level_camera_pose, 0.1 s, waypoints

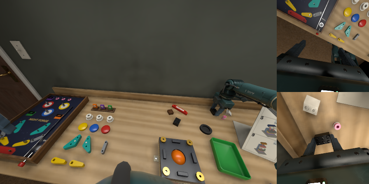R 519 481 435, -1 100 0, -13 0 -99, 47. L -435 249 147, 1 100 1, 99 -1 14, 110. Base. Camera 1351, 0 59 80, 100 0 0
R630620359499600500487500401047 L391562287501600501599499514110 B500500500

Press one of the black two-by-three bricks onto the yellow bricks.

R630620359500600500487500401035 L391562287500600500599500514110
